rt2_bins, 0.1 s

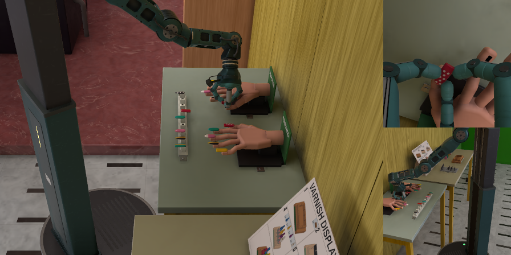R 496 -213 62, -5 -1 -100, 57 82 -3, 18, tips 0 -18 136, 15 9 136, -14 8 135. Base. Camera -514 -1333 1151, 47 62 -63, 81 -59 3

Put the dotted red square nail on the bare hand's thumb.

0 128 128 127 129 129 128 250 128 128 128 129 128 128 128 128 128 128 128 128
